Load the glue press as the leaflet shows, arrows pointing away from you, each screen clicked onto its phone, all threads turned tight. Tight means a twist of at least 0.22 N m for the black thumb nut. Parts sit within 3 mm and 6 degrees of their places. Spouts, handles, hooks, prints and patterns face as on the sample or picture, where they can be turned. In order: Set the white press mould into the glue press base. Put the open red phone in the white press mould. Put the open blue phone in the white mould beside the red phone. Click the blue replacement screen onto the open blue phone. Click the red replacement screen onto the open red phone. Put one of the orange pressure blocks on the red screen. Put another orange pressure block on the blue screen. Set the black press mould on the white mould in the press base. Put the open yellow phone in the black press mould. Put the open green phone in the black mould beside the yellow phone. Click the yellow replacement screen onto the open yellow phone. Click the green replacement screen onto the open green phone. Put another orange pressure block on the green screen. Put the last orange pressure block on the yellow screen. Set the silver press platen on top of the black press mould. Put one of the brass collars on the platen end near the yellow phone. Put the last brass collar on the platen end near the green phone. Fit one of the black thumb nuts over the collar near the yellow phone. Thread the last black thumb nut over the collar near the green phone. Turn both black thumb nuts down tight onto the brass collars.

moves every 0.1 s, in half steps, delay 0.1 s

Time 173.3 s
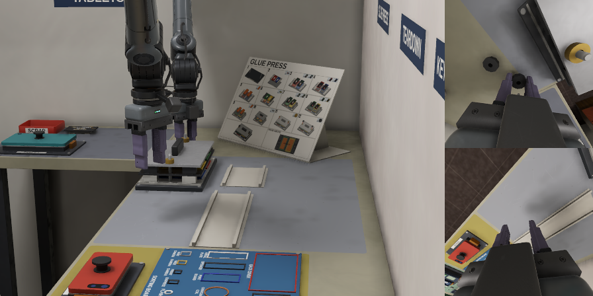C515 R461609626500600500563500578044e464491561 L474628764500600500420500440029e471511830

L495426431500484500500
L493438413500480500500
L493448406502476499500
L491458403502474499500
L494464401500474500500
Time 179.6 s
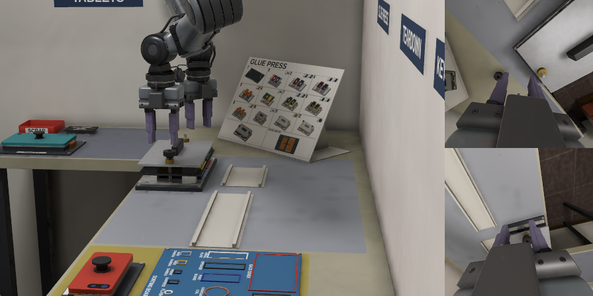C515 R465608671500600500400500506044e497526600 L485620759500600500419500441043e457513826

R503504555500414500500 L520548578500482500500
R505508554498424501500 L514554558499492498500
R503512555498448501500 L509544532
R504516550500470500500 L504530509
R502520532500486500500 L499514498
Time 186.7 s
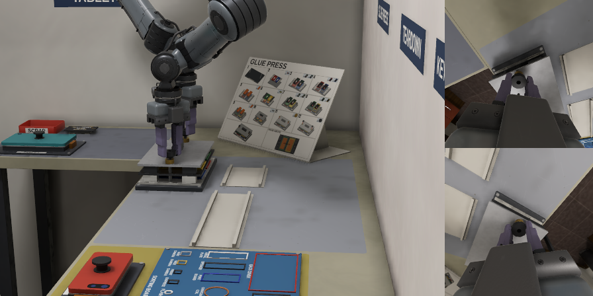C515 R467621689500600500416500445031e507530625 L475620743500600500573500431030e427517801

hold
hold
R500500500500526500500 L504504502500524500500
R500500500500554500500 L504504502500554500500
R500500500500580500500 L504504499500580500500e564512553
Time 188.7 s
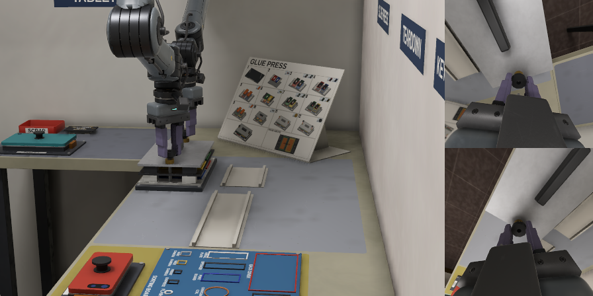C515 R467621689500600500594500533031e456537604 L475621743500600500445500584030e490521820

R500500500501608502500e450500514 L503504501500610500500
R500500500501608502500 L503504501500610500500
R500500500500608500500 L503504501500610500500
R501500502500608500500 L503504501500610500500
R501500502501608502500 L503504501500610500500
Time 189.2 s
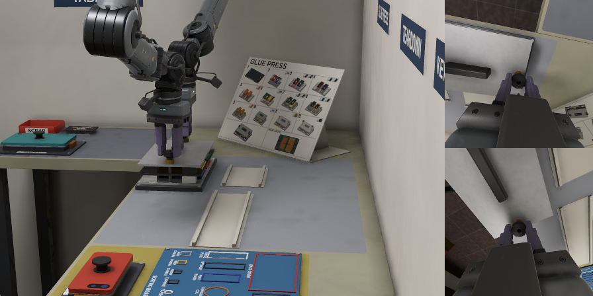C515 R467621689500600500576500435031e444537608 L475621743500600500545500590030e507520813

R501500502500608500500 L503504501500610500500
R501500502500608500500e436496545 L503504501500610500500
R501500502500608500500 L504504502500608500500e553494460
R501500502500608500500 L504504502500608500500e522498483
R501500502500608500500 L504504502500610500500e512498489
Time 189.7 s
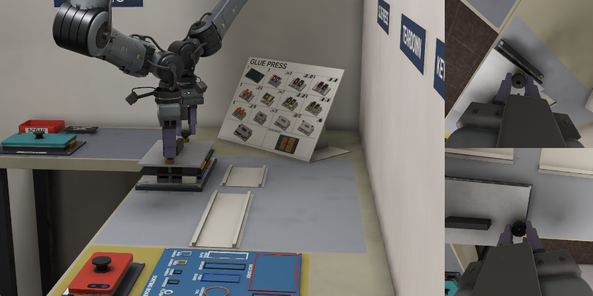C515 R467621689500600500493500400031e428536620 L474621743500600500598500518030e521519804

R501500502500608500500 L504504502500610500500e528494474
R501500502500604500513 L504504502500606500513
R501500502500586500500 L504504502500590500500
R500500500500564500500 L504504502500568500500e538492453
R500500500500534500500 L504504502500538500500
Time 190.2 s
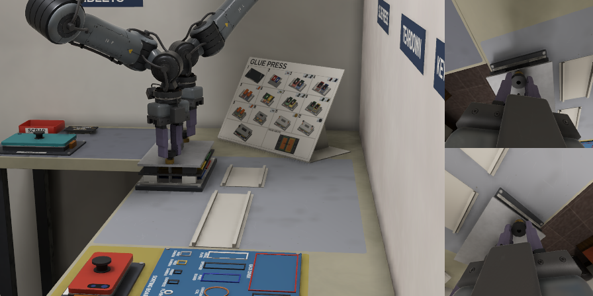C515 R467621688500600500419500442043e413530636 L474621743500600500576500435030e531518792

R502498503500510500500
hold
hold
hold
hold
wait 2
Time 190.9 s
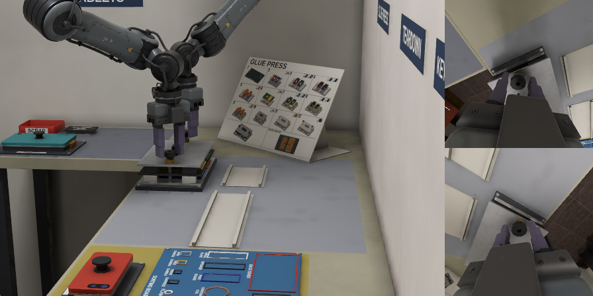C515 R467621689500600500416500445044e412530638 L475621743500600500573500432043e532517791

L499500498
hold
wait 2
R500502500502474499500 L500498500500474500500
R500502500502446499500 L500496500500446500500
R500500500500422500500 L497498499500422500500
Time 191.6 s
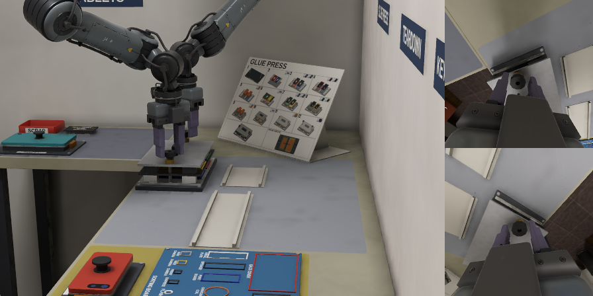C515 R467621689500600500425500434044e415531634 L475621743500600500582500442043e529518795

R500500500500402500500e559526437 L500500500500402500500
R500500500500394500500 L500500500500394500500
R500500500500392500500 L500500500500392500500
R500500500500392500500 L500500500500392500500
R500500500500394500500 L500500500499394498500
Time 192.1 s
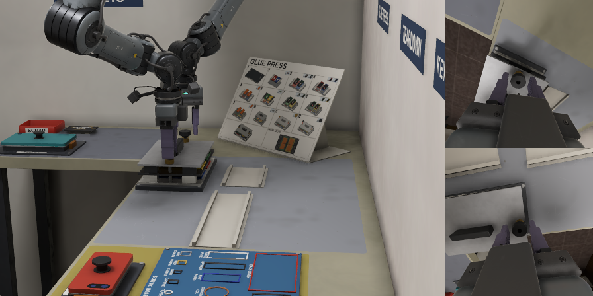C515 R467621689501600500511500401044e432537617 L475621743499600500594501534043e511520812

R500500500501394502500 L502500499499392498500
R500500500501392502500 L502500499500392500500
R500500500500392500500 L500500500500394500500e430502525
R500500500500394500500 L500500500500394500500
R498500501501394502500 L500500500502394499500
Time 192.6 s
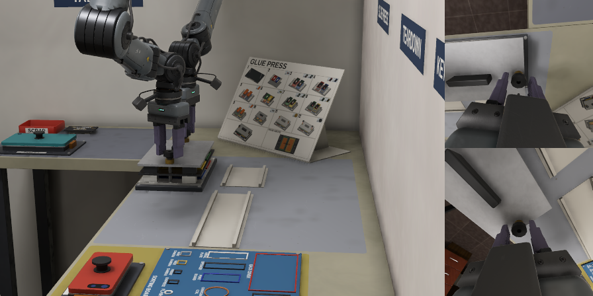C515 R467621689500600500595500469044e447537607 L475621743499600500508500600043e492521820

R498498501501394502500 L501500497502394499500
R500498500500394500500 L499500498500392500500
R501500502500394500500 L501500502499392498500
R500500500501394502500 L501500502499394498500
R498500501501392502500 L499500498500394500500
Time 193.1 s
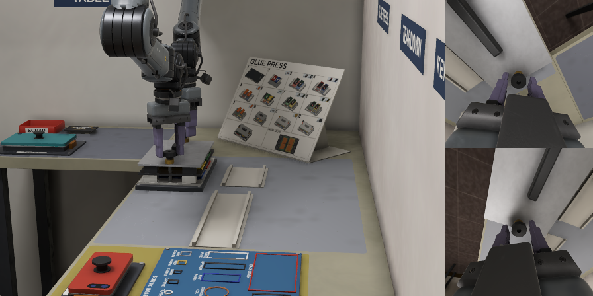C515 R467621689500600500582500558044e458537604 L475621743500600500425500566043e476521822

R498500501500392500500 L501500497500392500500
R500500500500394500500 L502500499500392500500
R500500500501394502500 L500500500500392500500
R498500501501394502500 L500500500500394500500
R500500500500394500500 L500500500502394499500
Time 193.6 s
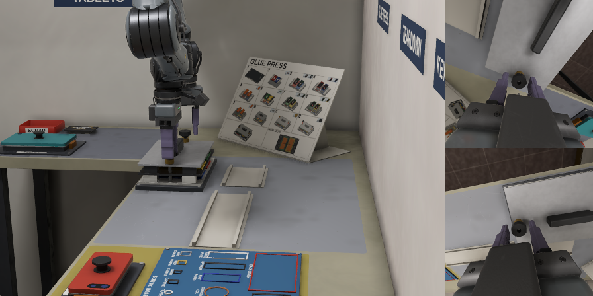C515 R467621689500600500492500600044e471537605 L475621743499600500405499468043e456520819

R500500500500392500500 L500500500502392499500
R499502498500392500500e560496525 L500500500500394500500
R500502500500394500500 L500500500500394500500
R500500500500394500500 L502500499500392500500
R500500500498394501500 L502500499502392499500
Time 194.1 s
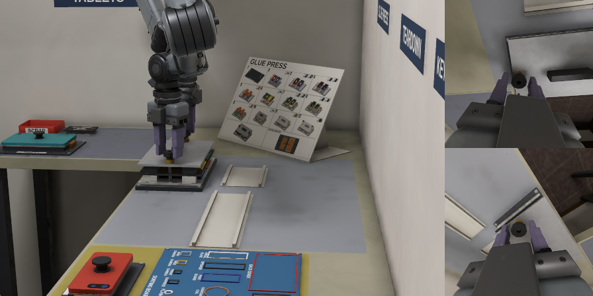C515 R467621689501600501406500533044e490535613 L475621743499600499490499400043e433518807

R500500500498392501500 L500500500502394499500
R500500500500396500460e568478548 L500500500500398500460
R502500499500414500460 L500500500500414500460
R500500500498438501460 L500500500502436499460
R498500501498466501462 L501500502502466499500
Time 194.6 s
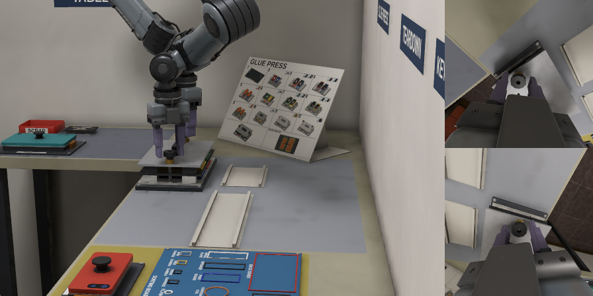C515 R467621689501600500412500453032e507530625 L475621743499600500566500425043e416515787

R498500501 L500500500
L500500500500500500467
hold
hold
hold
R498500501501526502500 L502500499499526498500
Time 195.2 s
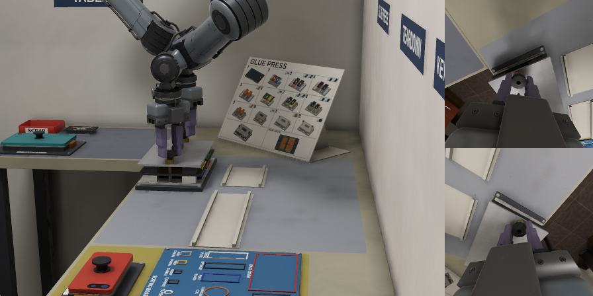C515 R467621689500600500416500445031e508529626 L475621743500600500573501432031e416515786

R498500501501554502500 L502500499499554498500
R498500501501580502500 L502500499500580500500
R499500503501600502500e428524449 L502500499500600500500
R499500503501608502500 L502500499497608499500
R499500503501610502500 L502500499498608501500
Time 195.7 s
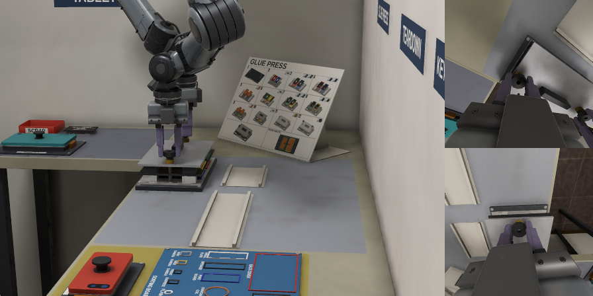C515 R467621689500600500402500520031e493535615 L475621743500600500503500400031e430518804

R499500503501610502500 L500500500498608501500
R499500503501610502500 L500500500498610501500
R499500503501608502500 L500500500498610501500
R501500502500608500500 L500500500498608501500
R501500502500608500500 L500500500498608501500
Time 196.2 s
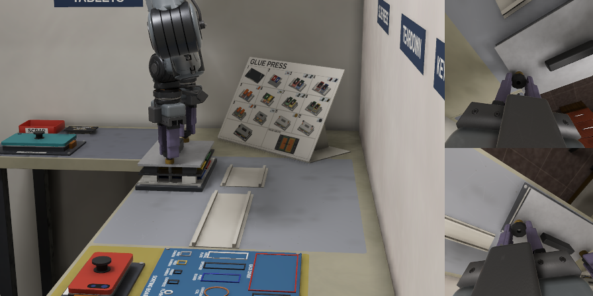C515 R467621689500600499468501595031e473537607 L475621743500600500416500446031e453520817

R501500502502608499500 L500500500498610501500
R501500502500608500500 L501500502500610500500
R501500502500608500500e446498488 L501500502500608500500
R500500500502608499500 L501500502501608502500
R500500500500608500500 L501500502501608502500
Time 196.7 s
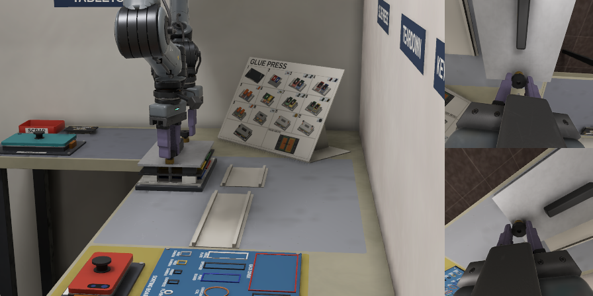C515 R467621689500600500566500575031e459537604 L474621743500600500411500546031e473521821

R500500500500608500500 L503500501501610502500
R500500500500608500500 L503500501500610500500
R500500500500608500500 L503500501500608500500
R500500500500608500500 L503500501500608500500
R500500500500608500500 L503500501500610500500
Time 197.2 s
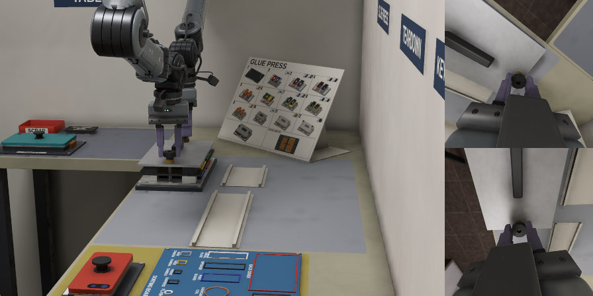C515 R467621689500600500598500481031e448537606 L474621743500600499494501600031e490521820

R500500500500608500500 L503500501502610499500
R499500498500608500500 L503500501500610500500
R500500500500608500500 L503500501500610500500
R500500500500608500500 L502500499500608500500
R498500501500608500500 L502500499500608500500
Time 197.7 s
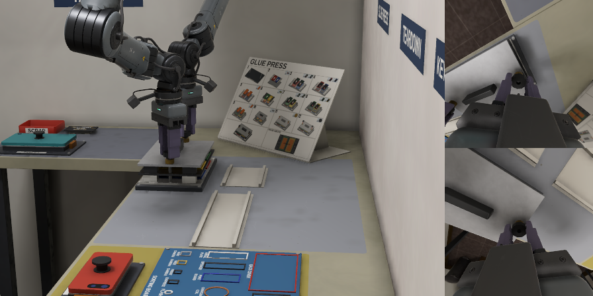C515 R467621689500600500534500406031e434537614 L474621743499600500583501556031e508520813

R498500501500608500500 L502500499500610500500
R498500501500608500500 L502500499499610498500
R498500501500608500500 L502500499499610498500
R498500501500604500512 L502500499500606500513
R498500501501586502500 L502500499500588500500
